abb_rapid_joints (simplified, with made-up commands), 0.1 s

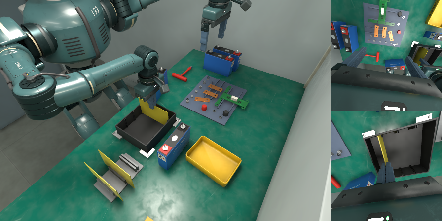R joints 92 11 -96 97 -89 84 -98, 400 30 901, 0 0 -100, 8 -100 0, 1. L joints 112 51 -92 89 -76 105 -141, 480 291 1080, -1 -1 -100, 0 -100 1, 110. Torso joints 355. Base. Camera 791 -312 1425, -47 49 -73, 76 65 -4
T_ROB_R: MoveAbsJ [91.7,10.7,-95.6,96.9,-89.2,84.5,-98.2], v10, fine, tool0;
T_ROB_R: g_MoveTo 0.8;
T_ROB_L: MoveAbsJ [111.7,51.4,-92.2,89.0,-76.0,104.9,-140.7], v10, fine, tool0;
T_ROB_L: g_MoveTo 110.0;
Set_torso [355.1];
Set_base [0.0,0.0,0.0];

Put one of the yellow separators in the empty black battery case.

T_ROB_R: MoveAbsJ [90.8,10.6,-96.4,96.8,-90.3,83.6,-98.0], v80, fine, tool0;
T_ROB_R: g_MoveTo 0.0;
